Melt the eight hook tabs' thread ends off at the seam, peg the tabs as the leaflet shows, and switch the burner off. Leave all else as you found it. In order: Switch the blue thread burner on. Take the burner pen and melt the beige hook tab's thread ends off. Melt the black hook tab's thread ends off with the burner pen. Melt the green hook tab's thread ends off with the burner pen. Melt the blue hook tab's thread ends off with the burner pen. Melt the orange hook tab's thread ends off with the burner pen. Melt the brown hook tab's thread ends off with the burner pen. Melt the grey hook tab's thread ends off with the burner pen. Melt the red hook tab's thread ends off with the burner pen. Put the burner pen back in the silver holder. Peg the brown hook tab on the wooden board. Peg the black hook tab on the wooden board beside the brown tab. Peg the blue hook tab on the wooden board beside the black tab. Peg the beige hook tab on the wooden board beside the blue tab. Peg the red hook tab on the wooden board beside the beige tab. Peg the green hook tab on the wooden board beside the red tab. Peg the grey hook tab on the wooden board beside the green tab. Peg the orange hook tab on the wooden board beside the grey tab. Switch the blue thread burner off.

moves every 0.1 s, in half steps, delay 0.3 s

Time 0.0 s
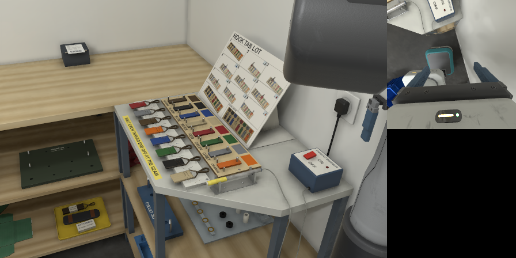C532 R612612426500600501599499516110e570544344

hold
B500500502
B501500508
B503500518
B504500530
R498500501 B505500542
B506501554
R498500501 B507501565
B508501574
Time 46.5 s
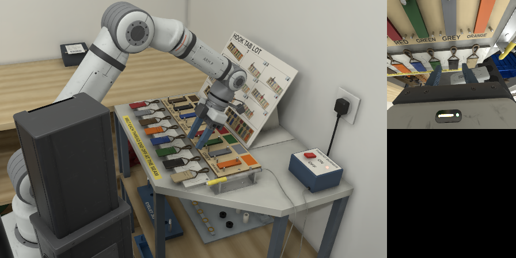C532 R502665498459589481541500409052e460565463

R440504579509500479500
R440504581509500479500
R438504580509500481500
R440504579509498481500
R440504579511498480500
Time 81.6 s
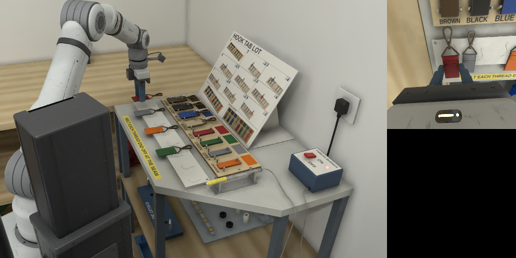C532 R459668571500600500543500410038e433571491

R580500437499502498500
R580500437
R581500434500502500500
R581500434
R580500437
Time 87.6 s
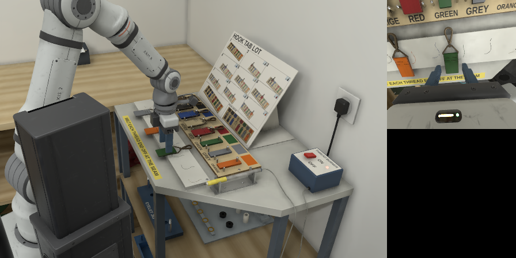C532 R483676501500600500537500407052e438552454

R500504500
hold
R500500500500500500477
hold
hold
hold
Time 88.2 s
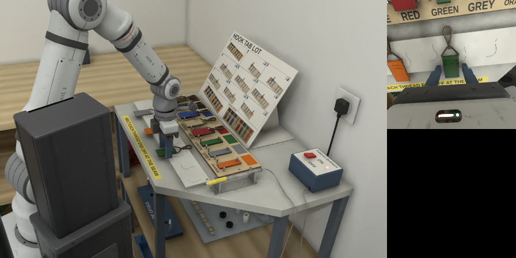C532 R483679501500600500537500407052e440553456

hold
hold
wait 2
R501480502
R503460503
R516448506
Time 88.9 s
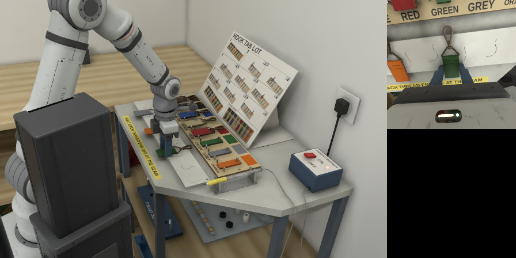C532 R483679501500600500537500407038e440553456

R536450513
R562468524
R580490532500498500500
R588502535
R586502536500498500500
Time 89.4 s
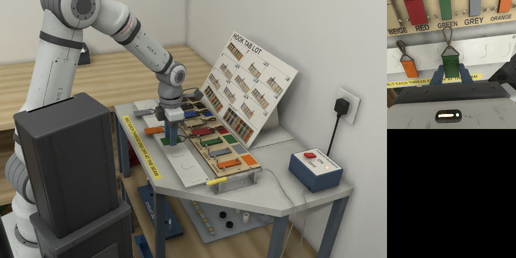C532 R491668504500600500537500407038e440552454

R584504535
R578508532501498497500
R557516522
R531520511
R512514504
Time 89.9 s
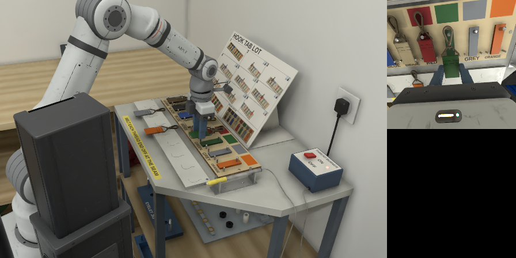C532 R514669513500600500539500408038e455561463

R503504501500500500500
hold
hold
hold
hold
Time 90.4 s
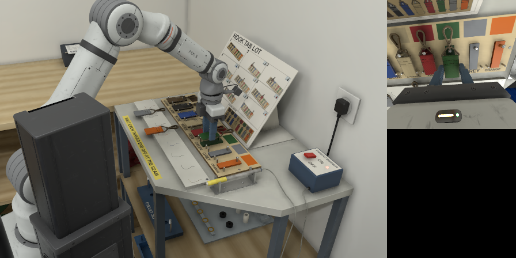C532 R518672515500600500539500408038e458564465

hold
R500512500
R500524500
R500528500
R499524498
R499514498
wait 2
